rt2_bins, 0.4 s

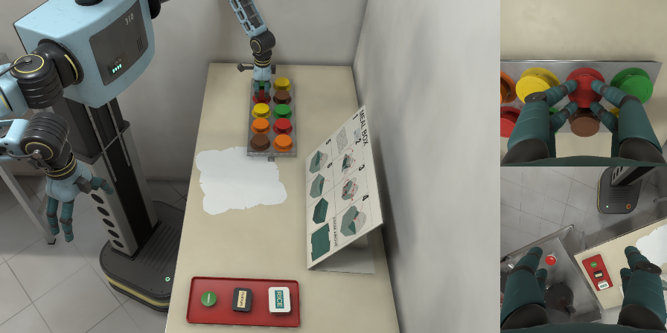R 266 -396 372, 0 0 -100, 0 100 0, 112, tips 19 -66 131, 19 66 131, -19 66 131, -19 -66 131. L 298 463 57, 0 1 -100, -40 92 1, 18, tips 19 18 132, 19 -17 131, -19 -17 131, -19 18 132. Base. Camera 814 -712 1134, -28 58 -76, 90 44 0

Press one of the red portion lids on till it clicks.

0 128 129 128 128 128 128 0 128 128 128 128 128 128 128 128 128 128 128 128 129 127 143 128 128 128 218 128 130 127 128 127 127 128 127 127 128 130 126 128 128 128
